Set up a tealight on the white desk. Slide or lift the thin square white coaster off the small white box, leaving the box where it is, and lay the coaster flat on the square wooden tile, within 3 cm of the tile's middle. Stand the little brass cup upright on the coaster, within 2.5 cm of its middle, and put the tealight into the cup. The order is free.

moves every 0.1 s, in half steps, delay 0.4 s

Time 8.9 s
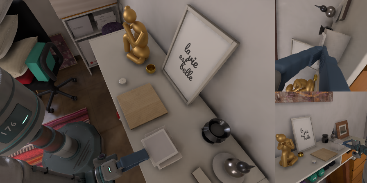C557 R506633273591500542500600500000e427541258

R498494501499500498520
R497492499
R494492499
R492494498
R487496499
R485498495
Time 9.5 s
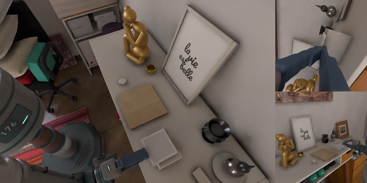C557 R506632274591500542500600500000e427541258

R482498495
R485498495
R489500498
R494502499
R498506501
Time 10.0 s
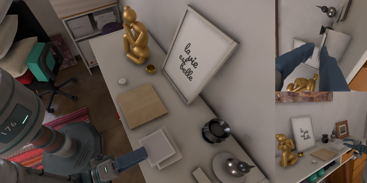C557 R504632273591500542500600500020e426540257

R499508503
R500508504
R502504503
R506500506
R510498508
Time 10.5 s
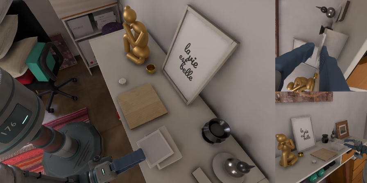C557 R502633272591500542500600500020e425540256

R514498510
R514496508
R510494505
R505490504
R500490504
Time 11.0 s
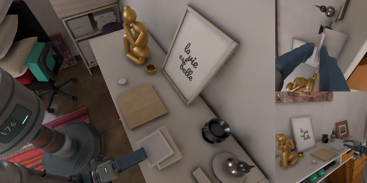C557 R504634273591500542500600500020e426542257

R499492503
R498494501
R498496501500500500480
hold
hold
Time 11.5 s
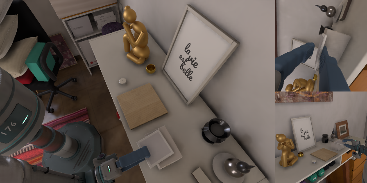C557 R506633274591500542500600500020e427541258

hold
hold
hold
R499490506
R496484512
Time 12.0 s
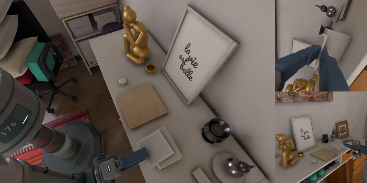C557 R506633274591500542500600500004e427541258

R492476531499500503500
R487476554497500507500
R484478579495500510500
R480486598494500513500
R476492608492500514500
R476496610492500517500
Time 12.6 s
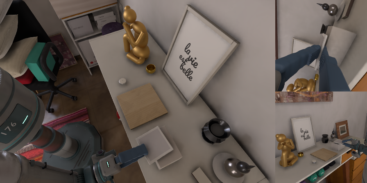C557 R505630277591501542499600500004e427538260

R475506606490500521500
R477514602487498525500
R476526596488498529500
R478530588488500529500
R482532568489500524500
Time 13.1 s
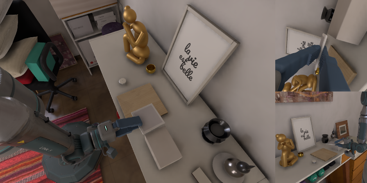C557 R500628302590516541486599494004e432525276

R487528546492500517500
R492520521496500509500
R495512508
R497504499
hold
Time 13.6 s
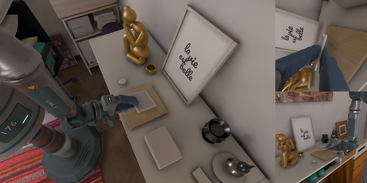C557 R496635324584539538464592484004e434516298

hold
hold
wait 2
R498496497
hold
hold
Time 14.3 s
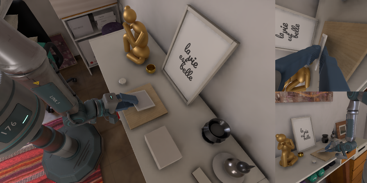C557 R495638326583542538462591483004e435516302

hold
R497502499498500501500
R497508499
R497508499
R496504498500500500510
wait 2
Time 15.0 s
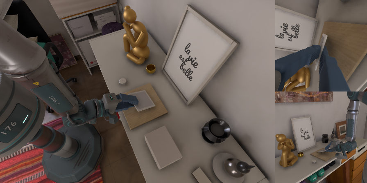C557 R495638325583542538462591483004e435516301

hold
R497498499498500501505
R491504496495500510500
R483510492491500520506
R477510491488500529500
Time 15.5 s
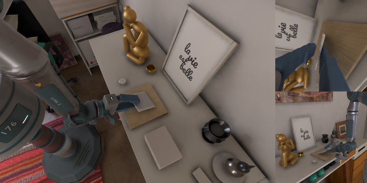C557 R495640325582543537461590482016e435518301

R477510491485500533506
R477508491484500534500
R477508491484500534505
R481504493485500533500
R484502494486500530504
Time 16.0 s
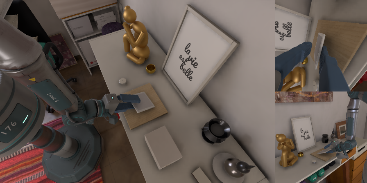C557 R493642324577554535451584477027e433513302

R485500491484500531500
R483500492486500530500
R488498493490502521500
hold
hold
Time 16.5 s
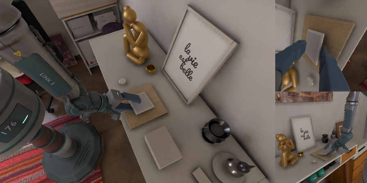C557 R489644322560576527431565469042e428502306

hold
R494484499499500503500
R491472501495498508503
R484464512487496513500
R478468528477496517504
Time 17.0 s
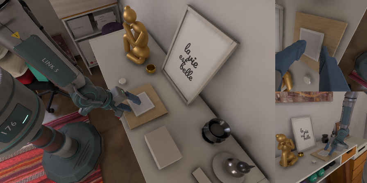C557 R486645321545587520421550464042e426498309

R472480546469494518500
R469492560466492517500
R465502572465490520500
R463504576467490523500
R458504576476492529500
